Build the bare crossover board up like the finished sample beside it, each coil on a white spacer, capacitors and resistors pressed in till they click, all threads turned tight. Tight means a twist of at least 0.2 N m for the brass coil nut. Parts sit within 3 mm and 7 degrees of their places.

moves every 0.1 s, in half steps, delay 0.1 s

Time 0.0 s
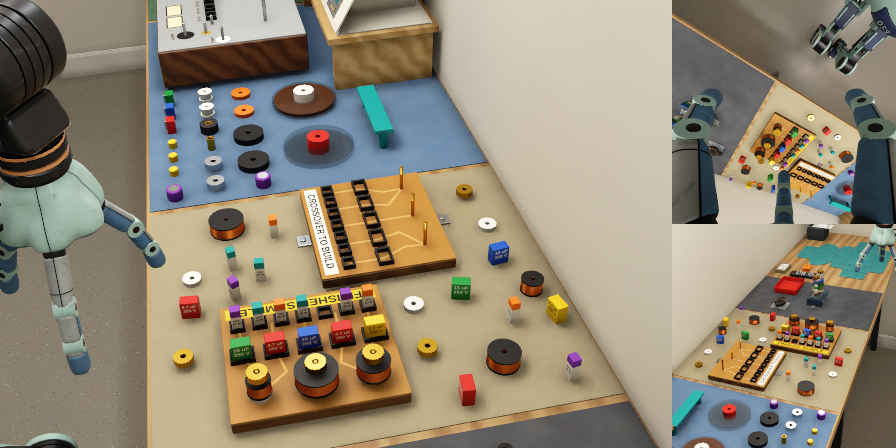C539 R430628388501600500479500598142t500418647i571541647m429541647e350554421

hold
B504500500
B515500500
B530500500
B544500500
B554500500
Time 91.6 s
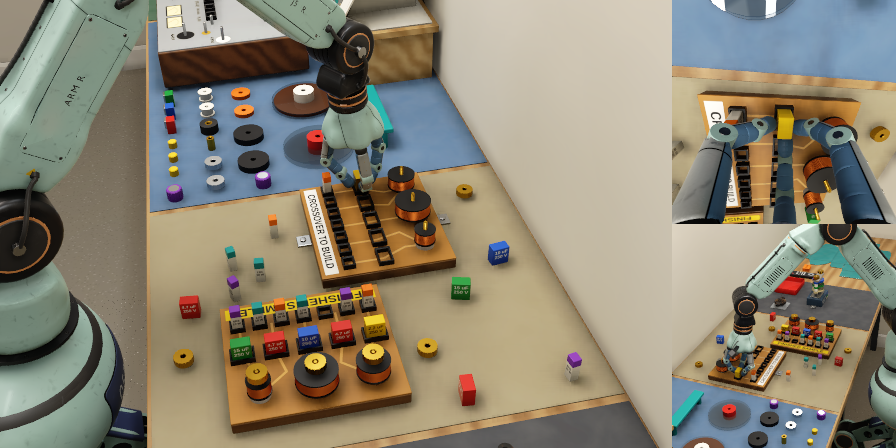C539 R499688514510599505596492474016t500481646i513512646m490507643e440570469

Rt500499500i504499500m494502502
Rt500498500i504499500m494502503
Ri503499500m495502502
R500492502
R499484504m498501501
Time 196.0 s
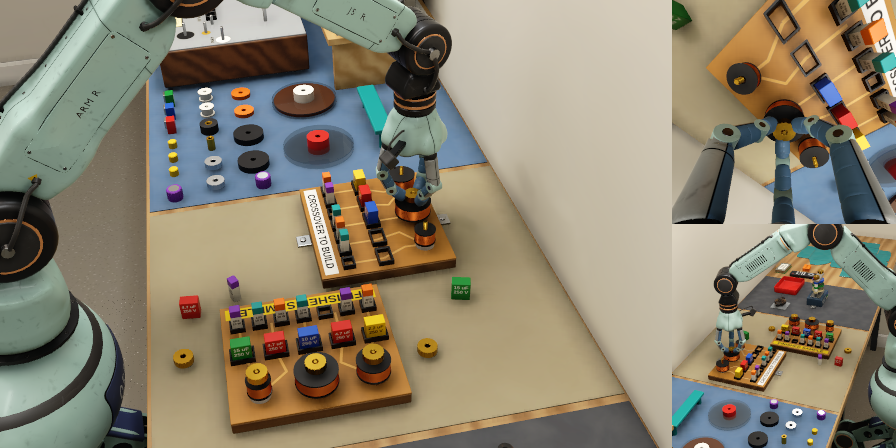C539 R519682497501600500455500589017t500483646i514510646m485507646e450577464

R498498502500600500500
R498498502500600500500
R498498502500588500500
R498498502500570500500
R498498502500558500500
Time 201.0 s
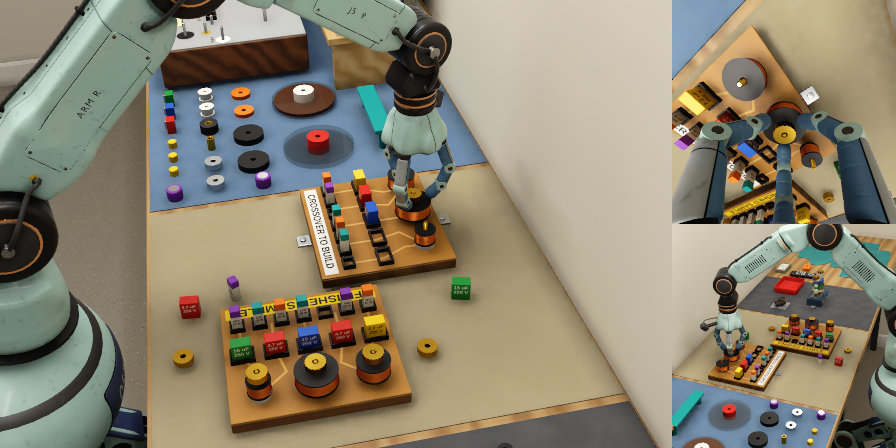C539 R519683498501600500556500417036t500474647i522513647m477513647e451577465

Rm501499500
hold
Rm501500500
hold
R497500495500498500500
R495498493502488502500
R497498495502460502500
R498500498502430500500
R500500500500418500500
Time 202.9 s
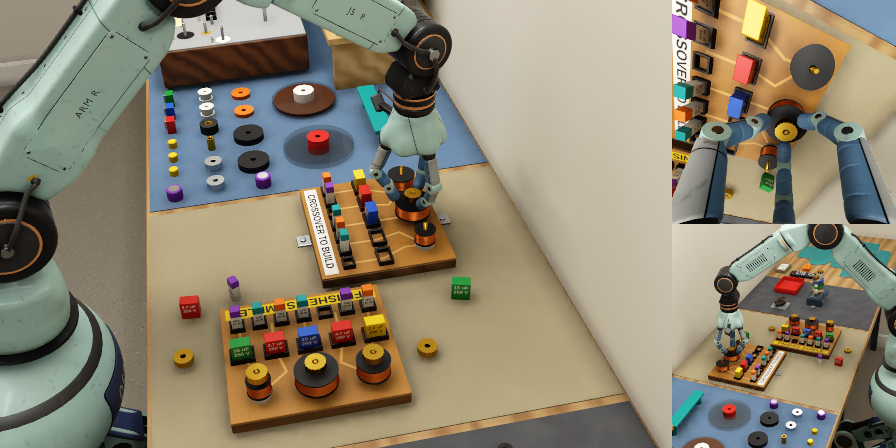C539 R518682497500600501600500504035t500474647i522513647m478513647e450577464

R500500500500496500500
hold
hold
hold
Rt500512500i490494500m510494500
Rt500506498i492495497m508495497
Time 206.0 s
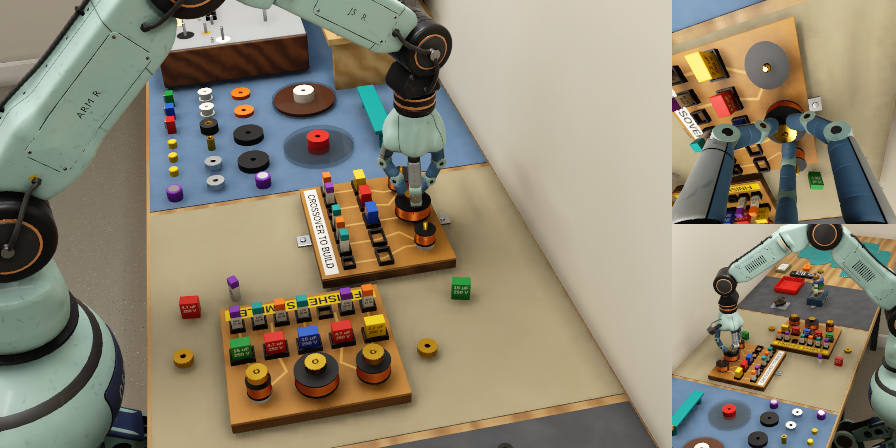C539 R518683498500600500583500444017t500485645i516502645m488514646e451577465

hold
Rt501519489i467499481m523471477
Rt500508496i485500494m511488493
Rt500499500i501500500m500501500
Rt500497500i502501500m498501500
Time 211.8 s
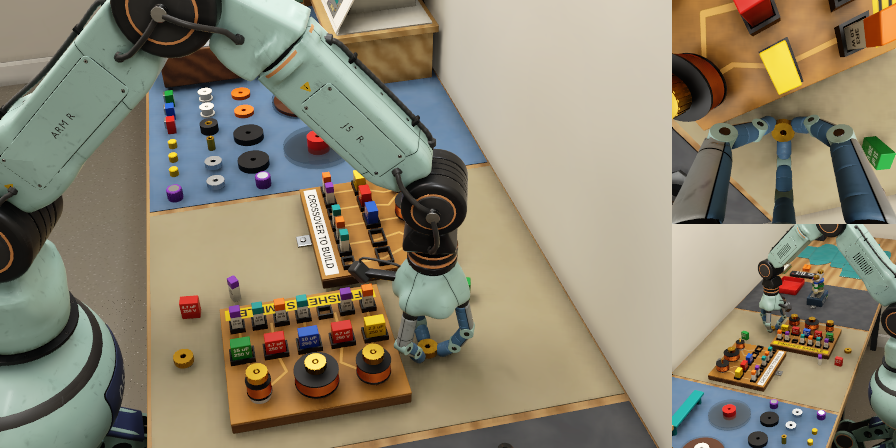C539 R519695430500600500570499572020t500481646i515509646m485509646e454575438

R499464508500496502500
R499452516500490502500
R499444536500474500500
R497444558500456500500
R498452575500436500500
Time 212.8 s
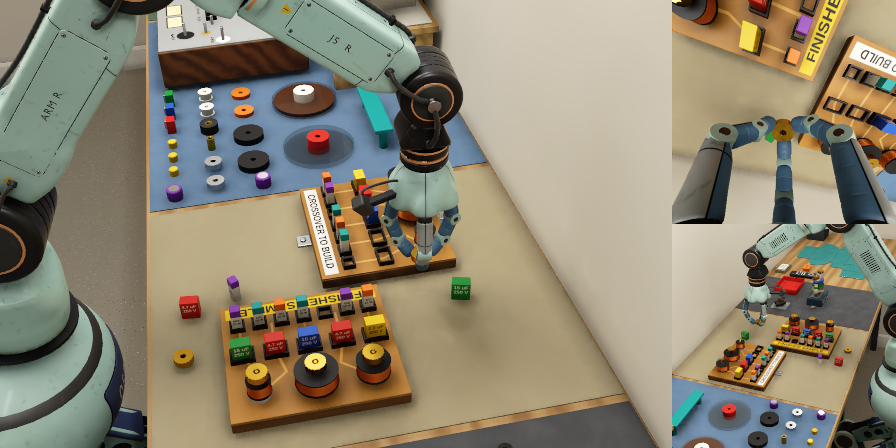C539 R518675457500600500494500600019t500481646i515509646m485509646e444568448

R498498589500412500500
R497500591502410500500
R497500593502410500500
R497500591502412500500
R497500591502414500500
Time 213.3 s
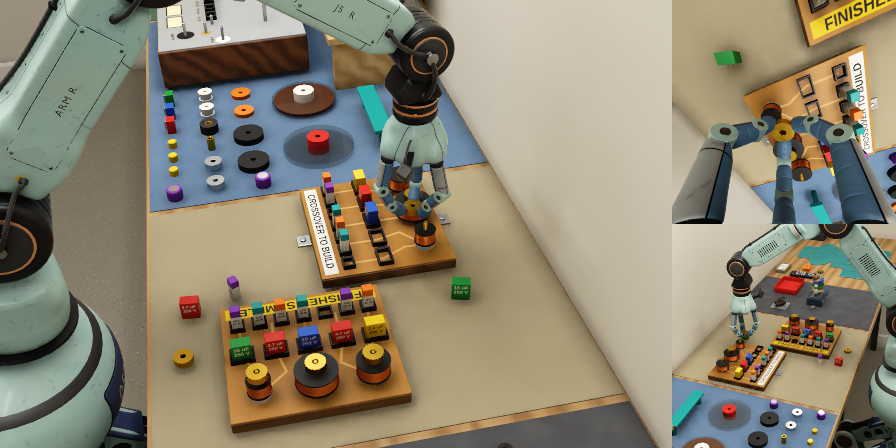C539 R517675482500600499421500561019t500481646i515508646m485509646e445570457

R497500591502416500500
R496500587502432500500
R498500579502452500500
R498502565502470500500
R499504551500484500500t500509496i491492495m508493496
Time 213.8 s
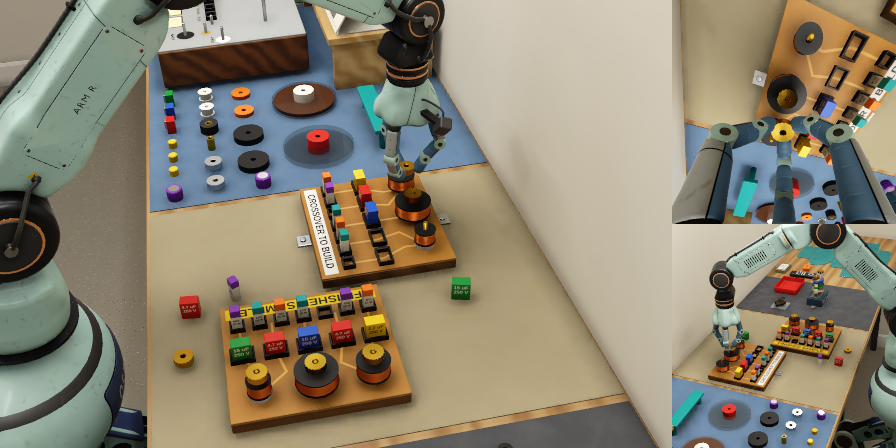C539 R516675506499600499400499497019t500481646i515508646m485509646e448576467

R500508535t500508497i493494496m506494497
R498510520
R499506508502500500500
hold
R500500498
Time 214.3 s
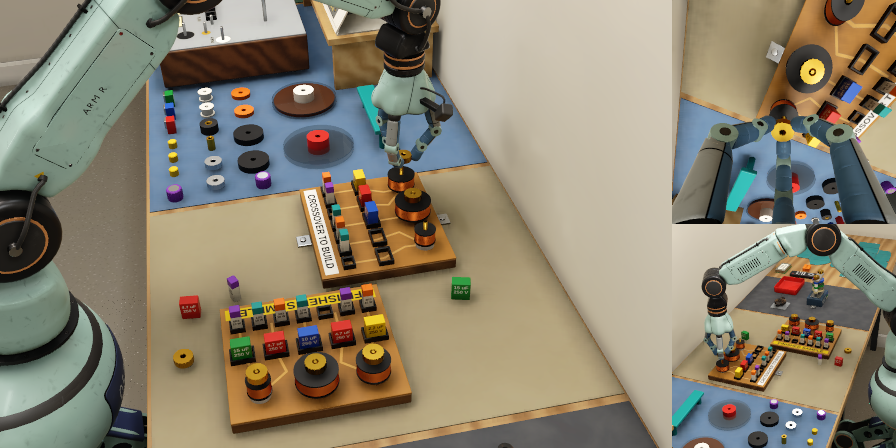C539 R515676515499600500401499490020t500481647i515508646m485508646e449579472

hold
hold
hold
R496506501499500496500
R493512503497500493500
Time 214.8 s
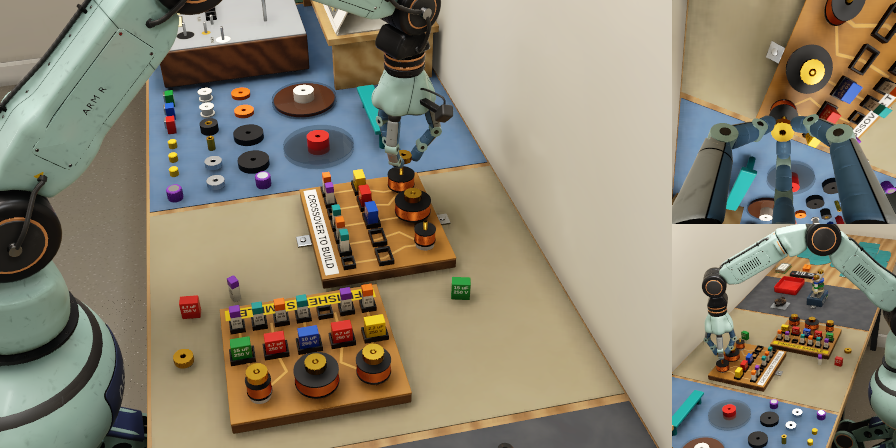C539 R515677515500600500401500490020t500481647i515508646m485508646e449579471

R496516501497500495500
R498518500
R500518500
R500514500t500509496i494493497
R500510500
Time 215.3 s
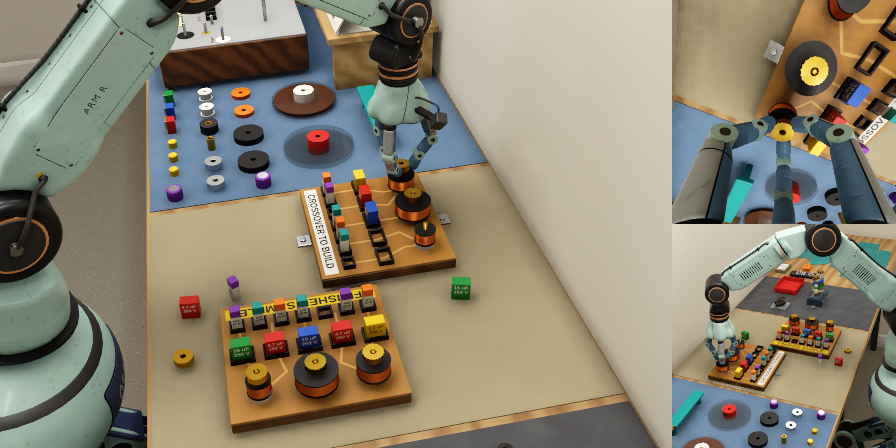C539 R515681515502600498401502490020t500481647i515508646m485508646e449579472

R500506500
Rt500510496i493493496
Rt500511495i491492495m508493495
Ri490491494m509492494
Rt500512494i489491494m510492494
R500500500
Ri490491494
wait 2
Rt500510496i491492495m508494496
Rt500504498i496497498m503497498
Rt500499500i501500500m499500500
Rt500497500i502501500m498501500
Rt500497500i503502500m497502500
hold
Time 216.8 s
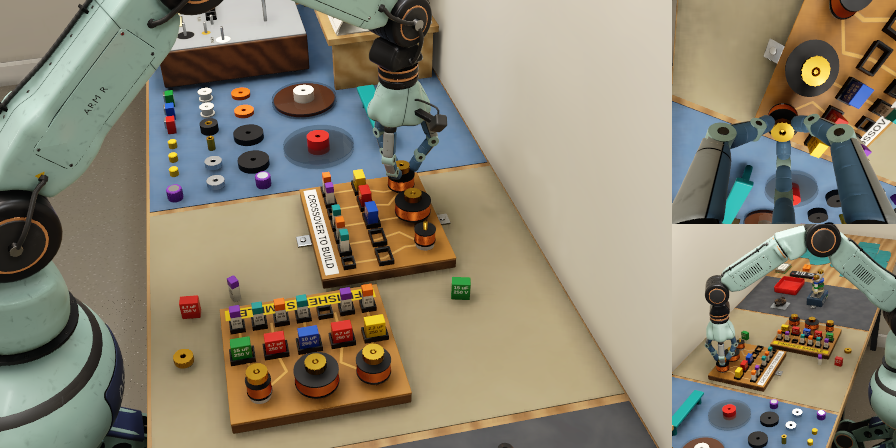C539 R515682515503600498401502490023t500479646i517509646m484509646e449579473

Ri503501500
Ri502502500m498501500
Rm498501501
R502500500502496502500t500499500i501501500m498501501
R502498500503492505500
R502498498503474505500m499501500
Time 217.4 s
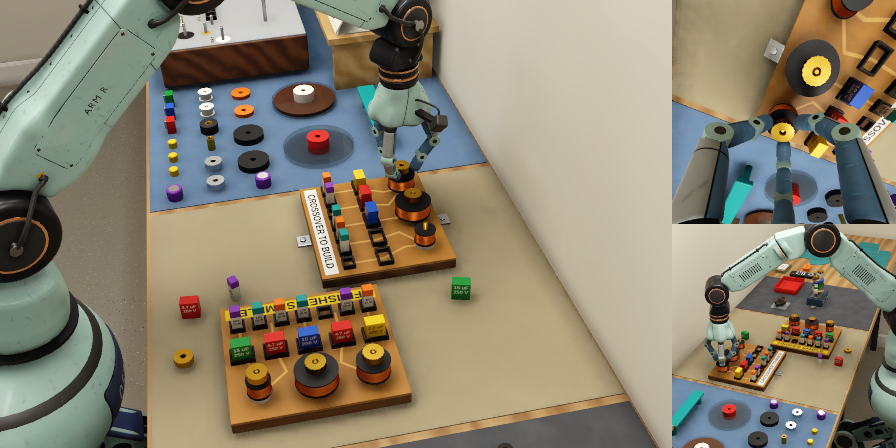C539 R515682515502600499401502489030t500477646i520512646m480511646e450580473

R500500498502454502500
R500500500500462500500
hold
hold
hold
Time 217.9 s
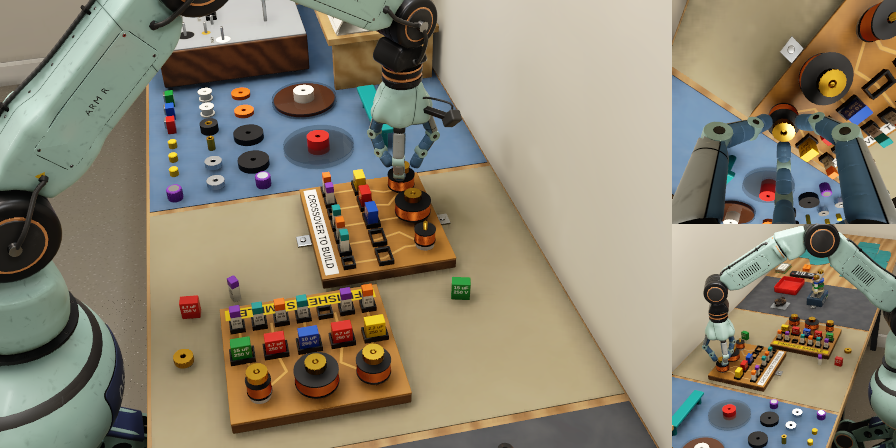C539 R515682515500600500407500464031t500476646i520512646m479512646e450580472

Rt500504500i496498500m504498500
hold
Rt500504500i496498500m504498500
Rt500504500i496498500m504498500
Rt500499500i496497500m504498500
Rt500499500i500500499m502499500
Rt500506497i493496496m507496496
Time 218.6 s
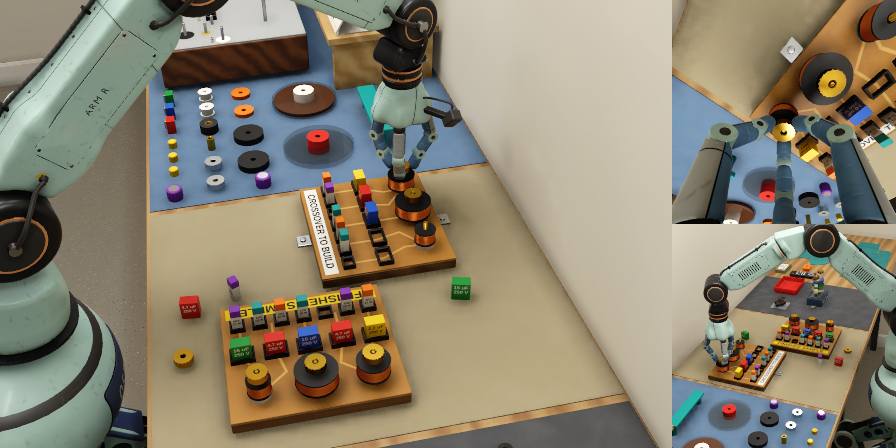C539 R515681515500600500407500464022t500479647i516509647m484509647e450580472

R500502500t500514494i485491491m515492491
Rt500515494i482490490m516491490
Rt500512495i485492492m514492492
R500500500500516500500
R500500500500558500500
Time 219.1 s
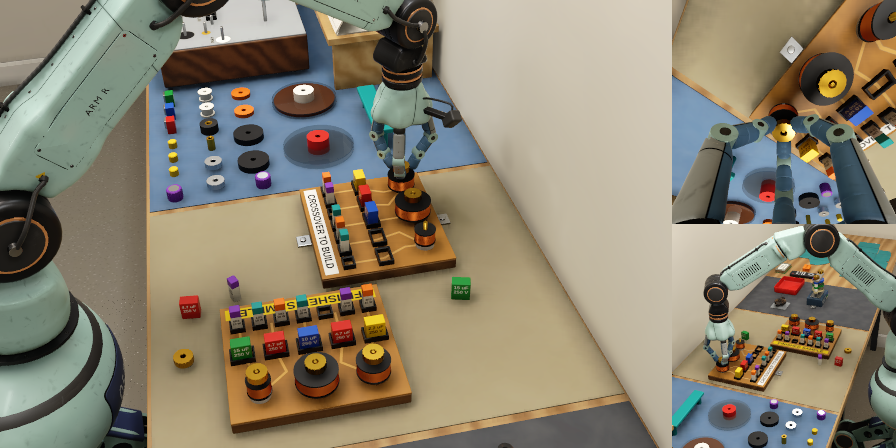C539 R515682515500600500406500466019t500482646i515508646m485509646e450580472

R500500500500594500500
R500500500500606500500t500512495i483492492m515491492
R500500500500610500500t500514494i481491490m517489490
R500500500500610500500t500515492i479490488m519488488
R500500500498610500500t500516492i478490487m520488487
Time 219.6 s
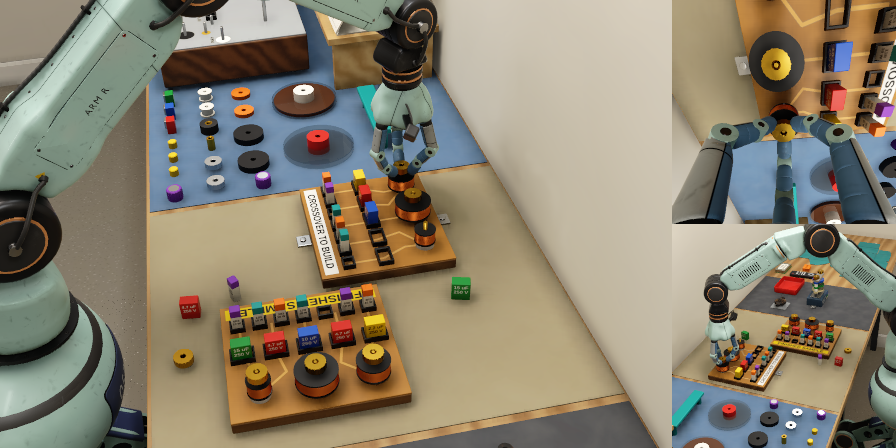C539 R515682515500600501414500551019t500482646i515508646m485509646e450580472

R500500500498610500500
R500500500500608500500
R500498500500610500500
R500498500500610500500
R500500500500610500500
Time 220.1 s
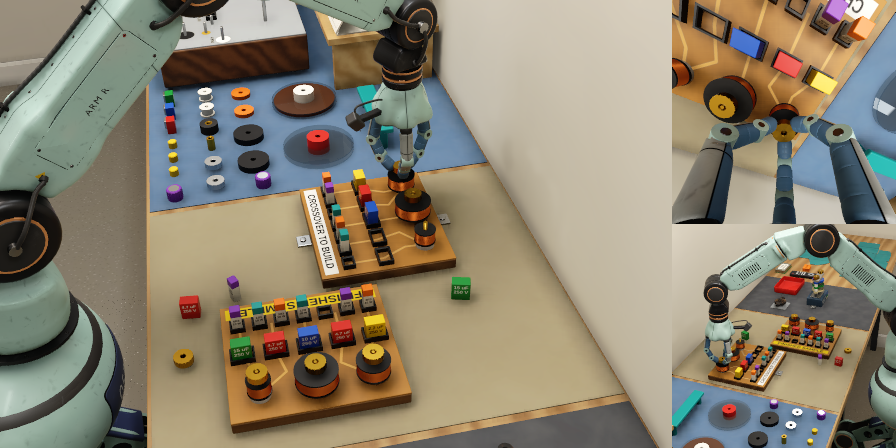C539 R515682515500600500501500600018t500482646i515508646m485509646e450580472

R500500500500610500500
R500498500498610500500
R500498500498610500500i478491487m519487488
R500500500500610500500
R500498500500608500500
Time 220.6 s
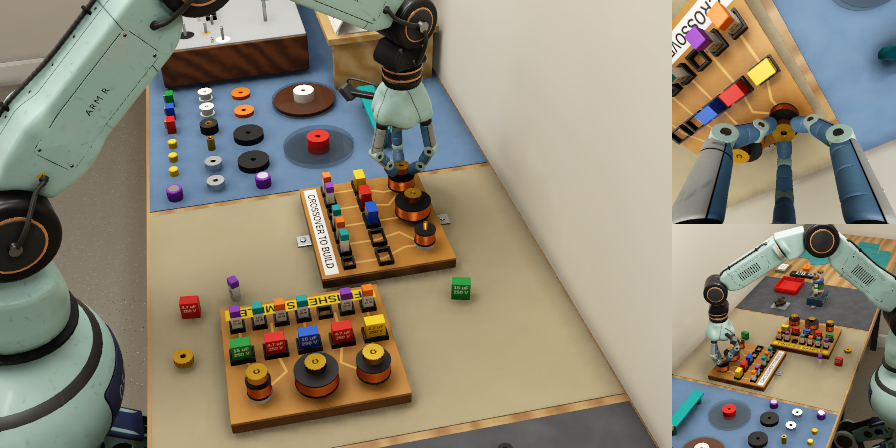C539 R515682515500600500586500550018t500482646i515508646m485509646e450580472

R500498498500610500500
R500500498500610500500
R498498500498610500500
R498498500498610500500
R498498498500610500500
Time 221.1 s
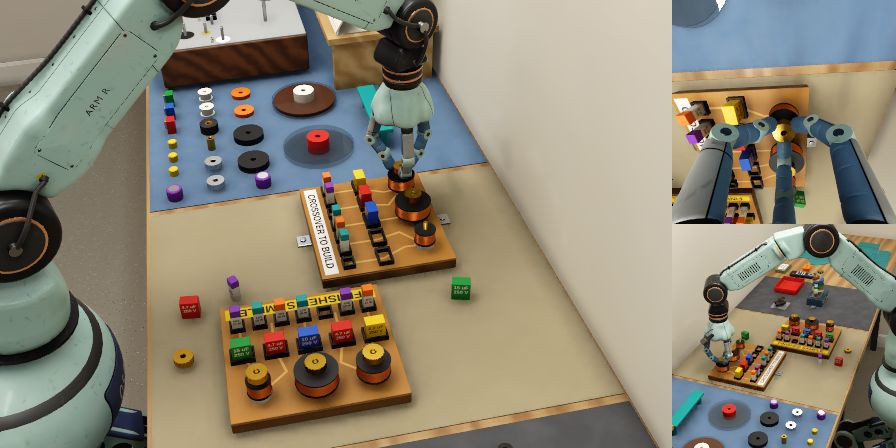C539 R515682515500600500587500451018t500483646i515509646m485509646e450580472

R498498498500608500500
R498498500498612500500i477491487
R498498500498612500500
R498498500500610500500
R498498500500612500500
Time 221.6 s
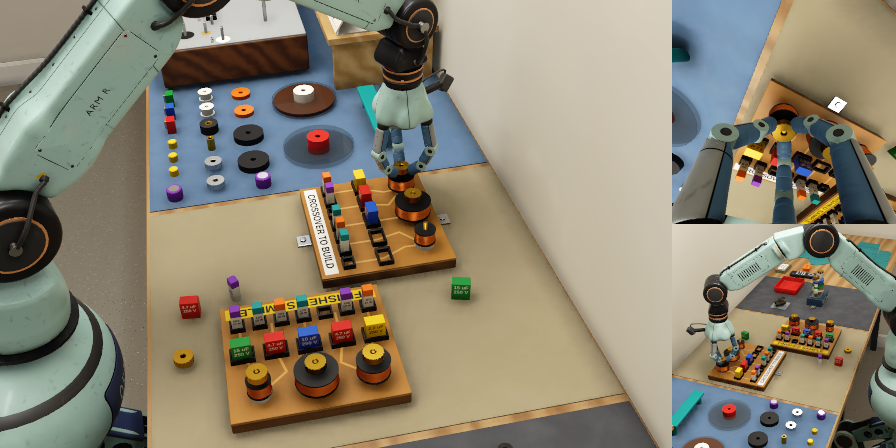C539 R515682515500600500504500400018t500483646i515509646m485509646e450580472

R498498500498612500500
R498498500498592500500
R498498500500548500500
R498498500500516500500
hold
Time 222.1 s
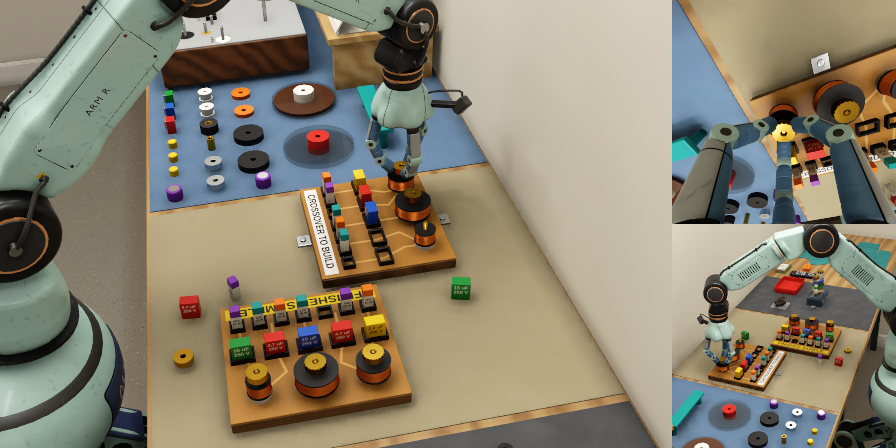C539 R515682515500600500435500424018t500482646i514509646m485509646e450580472

Ri478492487m521488487
R498498500500496500500t500509496i486495493m513493493
R498500500500494500500t500502499i497499499m502499499
R498500500500476500500t500498500i501501500m499501500
R498500500500436500500t500497500i503502500m497502500
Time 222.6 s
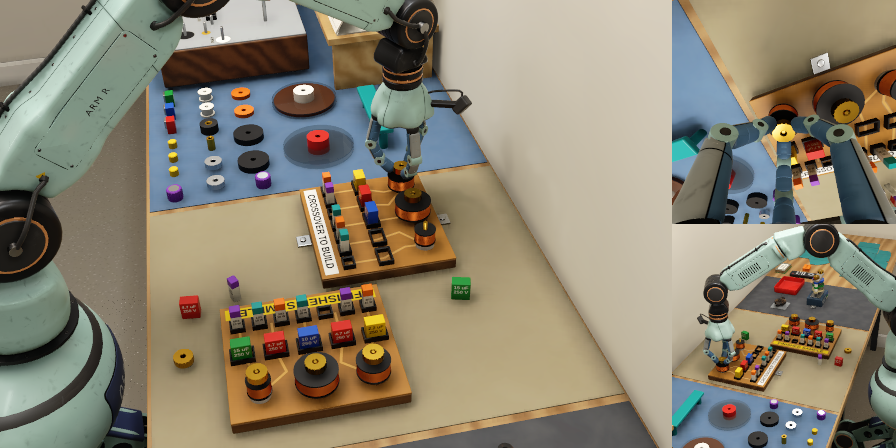C539 R515682515500600500437500422021t500481646i515509646m484509646e450580472

R498500500500404500500t500497500i503502500m497502500
R500500500502394500500
R500500500502392500500i503501500m498501500
R500500500500392500500t500499500
R500500500500390500500t500499500m499501500
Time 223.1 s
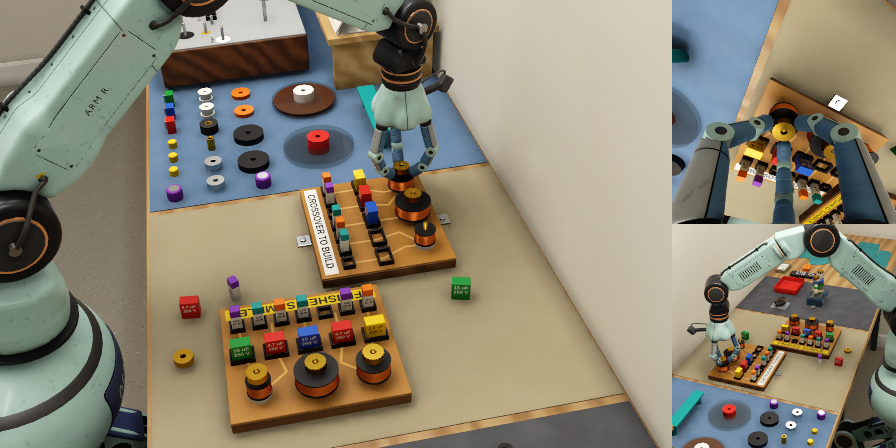C539 R515682515500600500522500402029t500478646i519512646m480511646e450580472

R500500500500390500500
R502500500500392500500t500499500i501500500
R502500500502392500500
R500500500502392502500
R500500500500392500500
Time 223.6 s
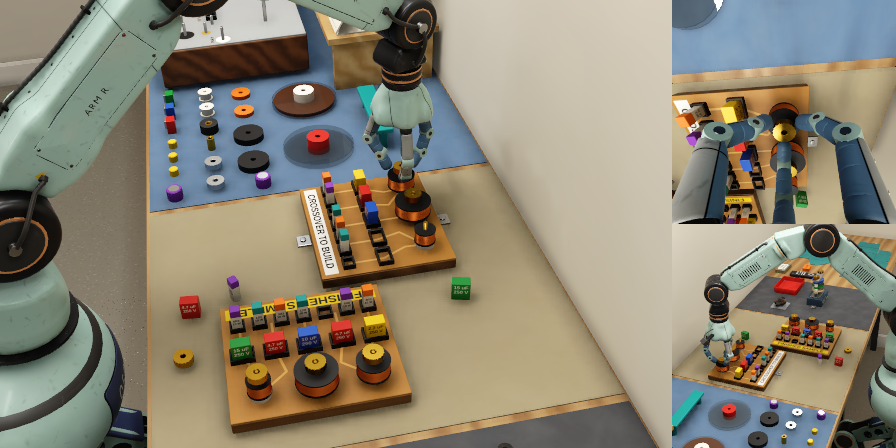C539 R515682515500600501595500469031t500476646i521512646m480512646e450580472

R500500502500394500500
R500500500500392500500
R500500500500390500500
R500500500500392500500
R500500500500392500500
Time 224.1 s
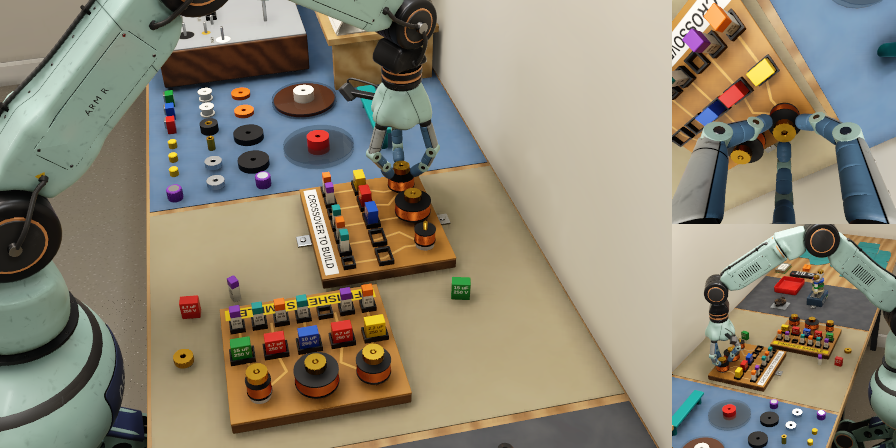C539 R515682515501600500569499572031t500476646i521512646m480512646e450580472

R500500500500392500500
R500500500500390500500
R500500500500392500500
R500500500500394500500
R500500500500390500500
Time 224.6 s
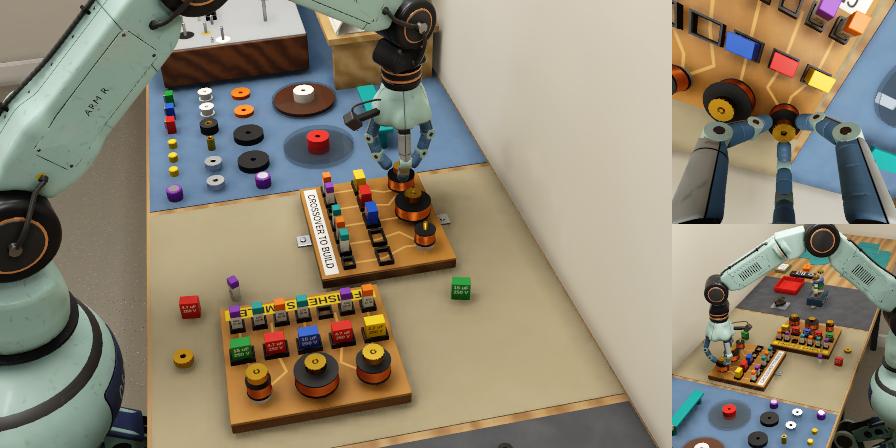C539 R515682515501600500475500597031t500476646i521512646m480512646e450580472

R500500500500390500500
R500500500500392500500
R500500500500390500500
R500500500500394500500
R500500500500394500500
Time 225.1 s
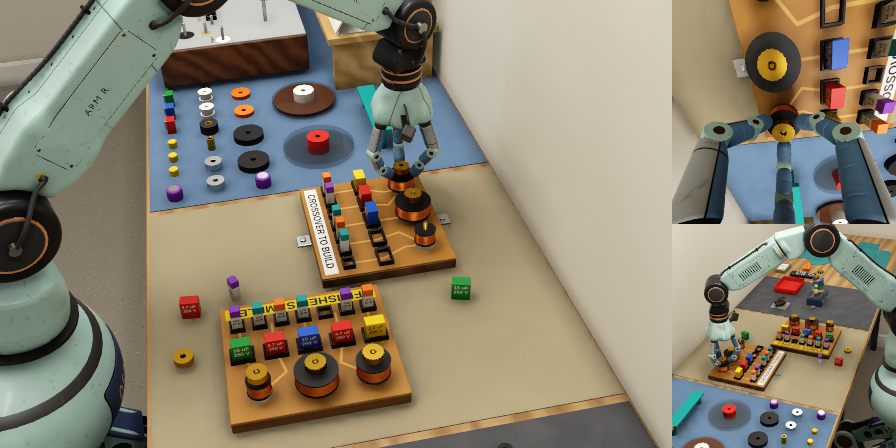C539 R515682515501600500408500538031t500476646i521512646m480512646e450580472

R500500500500392500500
R500500500500406500500
R500500500500452500500
R500500500500486500500
hold
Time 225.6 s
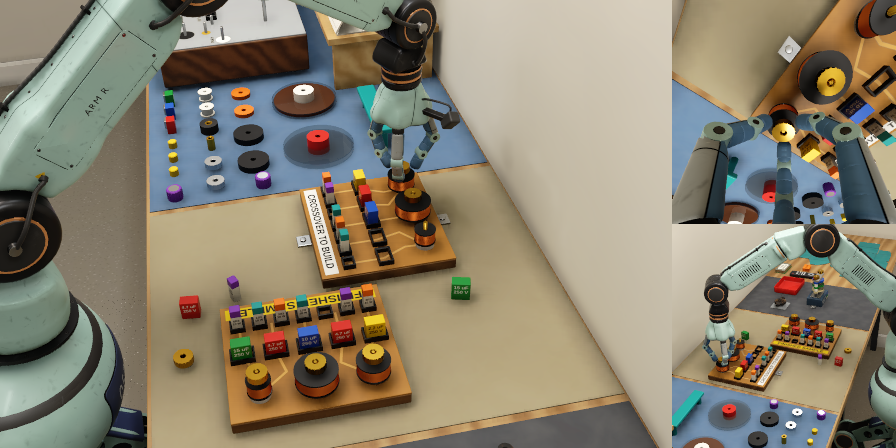C539 R515682515501600500406501467031t500476646i521512646m480512646e450580472

hold
Rt500504500i496498500m504498500
hold
Rt500504500m504498500
Rt500504500i496498500m504497500
Rt500499500i496498500m504497500
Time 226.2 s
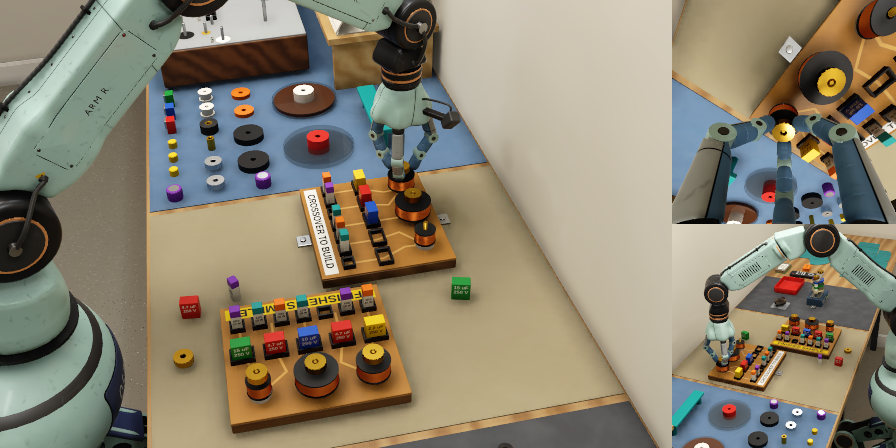C539 R515682515501600500406501467024t500480646i517510646m483510647e450580472

Rt500499500i496498500m499500500
Rt500506498i494497497m507496497
Rt500513495i487492492m515492492
Rt500513494i485491491m517491491
hold
R500500500500516500500
R500500500500558500500t500511495
